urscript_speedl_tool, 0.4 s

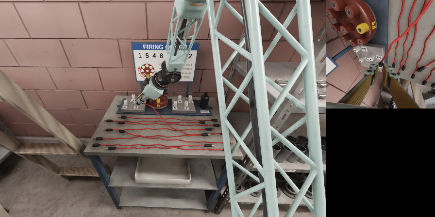R -160 495 738, -58 73 36, -21 29 -93, 15. Base. Head -12 37. Camera 612, 0 60 80, 100 0 0

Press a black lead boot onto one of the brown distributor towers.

speedl(in_tool([0.008, -0.062, -0.032, -0.13, 0.32, -0.41]), a=5)
rq_move(255)
set_base([0.000, 0.000, 0.000])
set_head([0.00, 0.00])
